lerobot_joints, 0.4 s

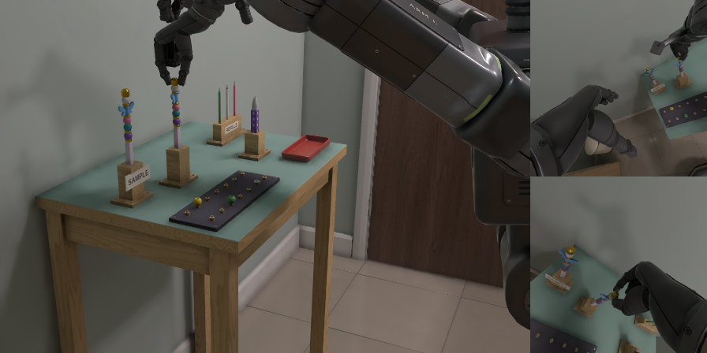R joints 123 30 -111 75 -97 66 -123, 666 -196 213, 0 0 -100, 99 -17 0, 1, tips 11 35 125, 18 59 125, 7 44 74, -10 40 66, -22 41 59. L joints 131 24 -82 90 87 -96 66, 502 54 377, 0 0 -100, -100 0 0, 96, tips 15 12 123, 21 -106 124, 4 -106 125, -13 -107 122, -28 -104 102. Torso joints 206. Camera 155 1012 507, 24 -90 -36, -96 -26 1
{"right_j1.pos": 123.0, "right_j2.pos": 30.4, "right_j3.pos": -111.5, "right_j4.pos": 75.0, "right_j5.pos": -97.4, "right_j6.pos": 65.7, "right_j7.pos": -123.3, "right_grip.pos": 2, "right_thumb_x.pos": 11.0, "right_thumb_y.pos": 35.1, "right_thumb_z.pos": 124.6, "right_index_x.pos": 18.4, "right_index_y.pos": 59.2, "right_index_z.pos": 125.5, "right_middle_x.pos": 6.7, "right_middle_y.pos": 44.0, "right_middle_z.pos": 73.8, "right_ring_x.pos": -10.0, "right_ring_y.pos": 40.4, "right_ring_z.pos": 65.8, "right_little_x.pos": -21.6, "right_little_y.pos": 40.5, "right_little_z.pos": 59.3, "left_j1.pos": 131.1, "left_j2.pos": 23.7, "left_j3.pos": -82.5, "left_j4.pos": 90.4, "left_j5.pos": 87.0, "left_j6.pos": -96.3, "left_j7.pos": 66.4, "left_grip.pos": 100, "left_thumb_x.pos": 15.0, "left_thumb_y.pos": 12.0, "left_thumb_z.pos": 123.1, "left_index_x.pos": 21.1, "left_index_y.pos": -105.6, "left_index_z.pos": 124.2, "left_middle_x.pos": 4.0, "left_middle_y.pos": -106.2, "left_middle_z.pos": 125.3, "left_ring_x.pos": -12.5, "left_ring_y.pos": -106.9, "left_ring_z.pos": 121.5, "left_little_x.pos": -28.1, "left_little_y.pos": -104.4, "left_little_z.pos": 102.2, "t1.pos": 205.6}

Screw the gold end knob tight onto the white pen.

{"right_j1.pos": 123.0, "right_j2.pos": 30.4, "right_j3.pos": -111.5, "right_j4.pos": 74.9, "right_j5.pos": -97.4, "right_j6.pos": 65.7, "right_j7.pos": -123.3, "right_grip.pos": 5, "right_thumb_x.pos": 16.7, "right_thumb_y.pos": 30.9, "right_thumb_z.pos": 124.7, "right_index_x.pos": 15.1, "right_index_y.pos": 63.9, "right_index_z.pos": 125.3, "right_middle_x.pos": 6.7, "right_middle_y.pos": 43.9, "right_middle_z.pos": 73.9, "right_ring_x.pos": -10.0, "right_ring_y.pos": 40.4, "right_ring_z.pos": 65.0, "right_little_x.pos": -21.4, "right_little_y.pos": 40.5, "right_little_z.pos": 59.4, "left_j1.pos": 131.2, "left_j2.pos": 23.7, "left_j3.pos": -82.5, "left_j4.pos": 90.4, "left_j5.pos": 87.0, "left_j6.pos": -96.3, "left_j7.pos": 66.4, "left_grip.pos": 100, "left_thumb_x.pos": 15.0, "left_thumb_y.pos": 12.0, "left_thumb_z.pos": 123.1, "left_index_x.pos": 21.1, "left_index_y.pos": -105.6, "left_index_z.pos": 124.2, "left_middle_x.pos": 4.0, "left_middle_y.pos": -106.2, "left_middle_z.pos": 125.3, "left_ring_x.pos": -12.5, "left_ring_y.pos": -106.9, "left_ring_z.pos": 121.5, "left_little_x.pos": -28.1, "left_little_y.pos": -104.4, "left_little_z.pos": 102.2, "t1.pos": 205.6}
